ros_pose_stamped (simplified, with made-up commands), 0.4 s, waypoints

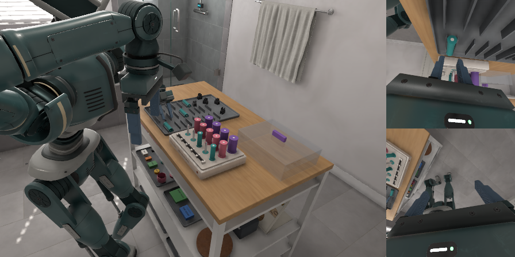R 349 -227 379, 0 0 -100, 0 -100 0, 110. L 237 347 65, 43 -51 -74, 81 58 7, 30. Base. Camera 518 -667 662, -12 84 -53, 98 18 5
right_pose: {position: {x: 0.3491, y: -0.2272, z: 0.3790}, orientation: {x: -1.000, y: 0.000, z: 0.000, w: 0.000}}
right_gripper: {position: 0.1100}
left_pose: {position: {x: 0.2367, y: 0.3470, z: 0.0647}, orientation: {x: 0.437, y: 0.826, z: -0.135, w: 0.331}}
left_gripper: {position: 0.0300}
base: {forward: 0.0000, left: 0.0000, turn_left: 0.000}

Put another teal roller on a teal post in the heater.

right_pose: {position: {x: 0.3491, y: -0.2273, z: 0.3792}, orientation: {x: -1.000, y: 0.000, z: 0.000, w: 0.000}}
left_pose: {position: {x: 0.2289, y: 0.3478, z: 0.0586}, orientation: {x: 0.395, y: 0.837, z: -0.164, w: 0.341}}
base: {forward: 0.0001, left: 0.0000, turn_left: 0.000}
